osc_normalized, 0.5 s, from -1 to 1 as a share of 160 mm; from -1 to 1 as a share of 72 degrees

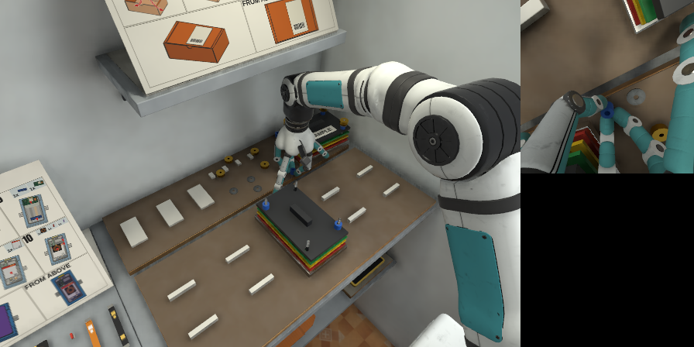R 639 -143 35, -1 0 -100, 99 13 -1, 11, tips 0 -14 147, 107 -35 134, 8 11 146, -8 10 147, -106 -34 135. Base. Camera 186 309 648, 57 -42 -70, -60 -80 -1

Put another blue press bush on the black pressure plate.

[-0.224, 0.150, 0.393, 0.178, -0.116, -0.012, 1.00, 0.000, 0.000, 0.000, -0.045, 0.015, 0.032, 0.000, 0.000, 0.000, 0.000, 0.000, 0.000, 0.022, 0.011, 0.018, 0.000, 0.000, 0.000]
